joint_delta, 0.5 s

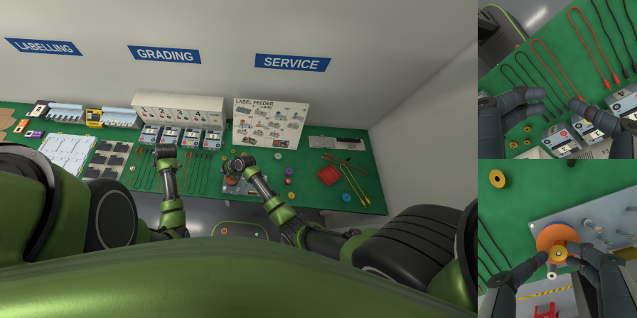R joints -36 3 80 32 -54 127, 410 81 90, -1 1 -100, -23 -97 0, 25, tips 0 -22 145, 12 21 146, -12 19 146. L joints 19 -10 106 -22 -62 -145, 425 379 168, 0 0 -100, 65 76 0, 28, tips 0 23 129, 12 -22 131, -12 -22 130. Torso joints 827. Base. Camera 93 7 1010, 42 4 -91, 10 -100 0

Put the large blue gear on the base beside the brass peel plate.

R500499511496492507509t500496500i500504500m500505500 L500500500500500500501t500500500i500500500m500501500 B500500500
